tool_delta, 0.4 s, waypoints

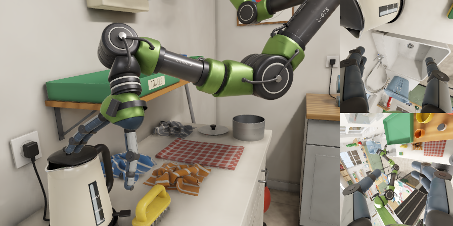R 169 -305 1277, -35 67 -66, 32 75 59, 66, tips 0 -42 145, 12 40 146, -12 40 146. L -149 232 500, -45 88 -16, 81 33 -47, 126, tips 0 75 145, 12 -74 147, -12 -74 147. Base. Camera 482, -1 26 96, 100 5 0

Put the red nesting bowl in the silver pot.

R631606569482518552501t500500500i500500500m500500500 L500500500500500500500 B500500500
